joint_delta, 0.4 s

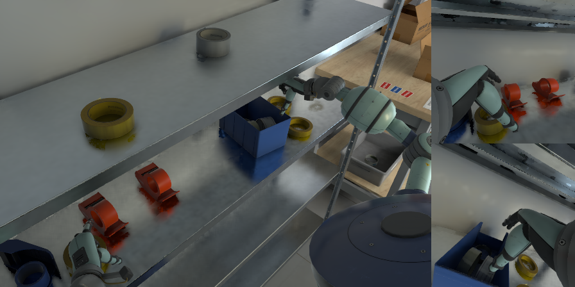R joints 112 83 -97 89 -98 39 -154, 622 -536 186, 49 16 -86, 87 -21 45, 95, tips 15 -8 124, 24 102 125, 6 102 126, -10 41 66. L joints 80 71 -80 123 36 -29 88, 577 187 110, 39 -60 -70, -88 -1 -48, 72, tips 15 12 123, 15 -106 123, 6 -43 74, -10 -41 66. Torso joints 378. Camera 3 425 887, 53 -57 -63, -72 -70 3

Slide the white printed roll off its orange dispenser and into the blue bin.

R517653560667499577506501t500497499i500504499m500504500r500500500 L500500500500500500500499t500500500i500500500m499500500r500500500
